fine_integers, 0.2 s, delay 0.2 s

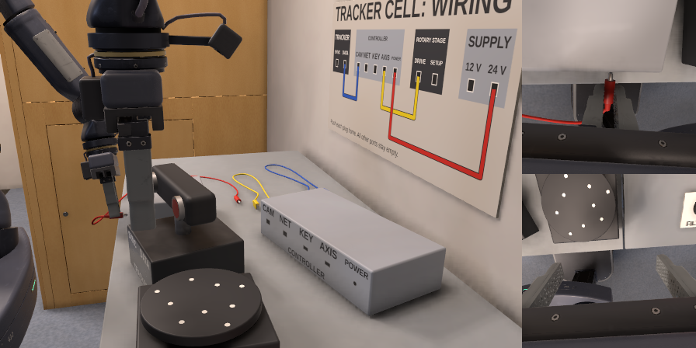R 373 -243 262, 0 0 -100, 0 -100 0, 110. L 302 252 52, 12 -31 -94, -1 -95 31, 11. Base. Camera 383 -676 415, 24 92 -30, 97 -25 0
37323,-24325,26236,-31414,28,9,11000,30241,25213,5210,28251,78,1766,1108,0,0,0

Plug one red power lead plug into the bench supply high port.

37260,-24308,26260,-31418,29,7,11000,32109,25205,5231,28248,67,1786,0,-12,4,5
